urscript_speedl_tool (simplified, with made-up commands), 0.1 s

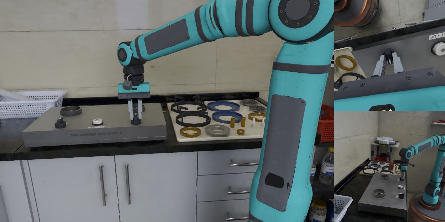R -119 303 903, 0 100 0, -99 0 -10, 20. Camera 402, 0 30 95, 100 2 0

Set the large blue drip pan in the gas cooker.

speedl(in_tool([-0.033, -0.055, -0.088, 0.00, 0.00, 0.00]), a=5)
rq_move(209)
